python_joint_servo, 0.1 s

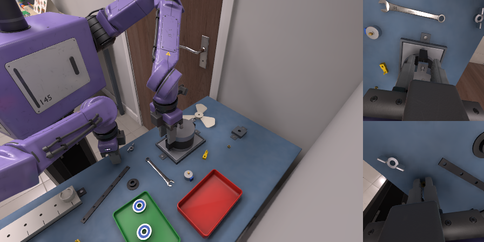R joints 97 25 68 130 58 85 -138, 293 -33 15, 0 0 -100, 61 -79 0, 9. L joints 127 22 50 110 -43 -69 -25, 438 73 91, 0 0 -100, -93 37 0, 32. Torso joints 716. Base. Camera 646 -289 544, -29 67 -68, 91 41 1
right.servo_j([1.690, 0.445, 1.189, 2.266, 1.010, 1.484, -2.411])
right.gripper.move(0.009)
left.servo_j([2.209, 0.388, 0.868, 1.925, -0.756, -1.211, -0.429])
left.gripper.move(0.032)
torso.move(0.716)
base.move(0.000, 0.000, 0.000)

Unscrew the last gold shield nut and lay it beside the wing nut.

right.servo_j([1.688, 0.443, 1.187, 2.263, 1.008, 1.481, -2.411])
right.gripper.move(0.000)
left.servo_j([2.206, 0.388, 0.862, 1.930, -0.769, -1.194, -0.432])
